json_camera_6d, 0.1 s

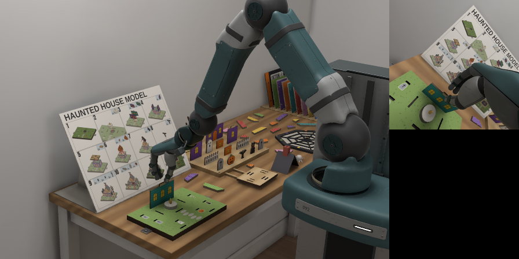R -92 135 1689, -7 90 42, -80 -30 52, 14, tips 15 32 125, 21 61 125, 4 62 125. Base. Camera 1620, 3 -94 -35
{"arm": {"position": [-0.092, 0.135, 1.689], "rotation": [-0.597, 0.298, -0.745, -0.799, -0.304, 0.518], "gripper": 0.014, "thumb": [0.015, 0.032, 0.125], "index": [0.021, 0.061, 0.125], "middle": [0.004, 0.062, 0.125]}, "base": [0.000, 0.000, 0.000]}

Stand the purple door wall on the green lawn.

{"arm": {"position": [-0.092, 0.122, 1.684], "rotation": [-0.596, 0.301, -0.744, -0.801, -0.289, 0.524], "gripper": 0.015, "thumb": [0.015, 0.032, 0.125], "index": [0.021, 0.061, 0.125], "middle": [0.004, 0.062, 0.125]}, "base": [0.000, 0.000, 0.000]}
